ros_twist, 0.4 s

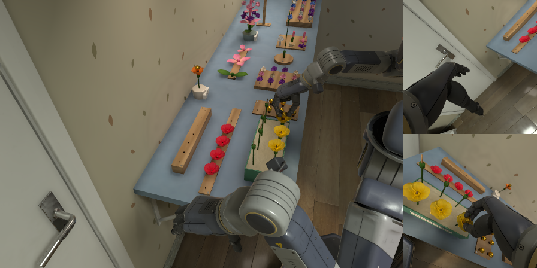R 401 -174 155, -2 3 -100, 97 25 -1, 12, tips 16 33 124, 25 61 125, 6 60 125, -10 42 56, -22 42 51. L 334 421 303, 0 0 -100, -100 0 0, 96, tips 15 12 123, 21 -106 124, 4 -106 125, -13 -107 122, -28 -104 102. Base. Camera 148 676 872, 43 -59 -69, -84 -54 -6

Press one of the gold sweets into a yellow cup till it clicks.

right_twist: {linear: {x: 0.001, y: -0.005, z: 0.001}, angular: {x: -0.20, y: 0.11, z: 0.00}}
right_gripper: {position: 0.000}
right_thumb: {thumb_x: -0.003, thumb_y: -0.034, thumb_z: 0.015}
right_index: {index_x: 0.003, index_y: 0.016, index_z: 0.008}
right_middle: {middle_x: 0.001, middle_y: 0.016, middle_z: 0.010}
right_ring: {ring_x: 0.000, ring_y: 0.000, ring_z: 0.000}
right_little: {little_x: 0.000, little_y: 0.000, little_z: 0.000}
left_twist: {linear: {x: 0.000, y: 0.000, z: 0.000}, angular: {x: 0.00, y: 0.00, z: 0.00}}
left_gripper: {position: 0.096}
left_thumb: {thumb_x: 0.000, thumb_y: 0.000, thumb_z: 0.000}
left_index: {index_x: 0.000, index_y: 0.000, index_z: 0.000}
left_middle: {middle_x: 0.000, middle_y: 0.000, middle_z: 0.000}
left_ring: {ring_x: 0.000, ring_y: 0.000, ring_z: 0.000}
left_little: {little_x: 0.000, little_y: 0.000, little_z: 0.000}
cmd_vel: {linear: {x: 0.000, y: 0.000}, angular: {z: 0.000}}
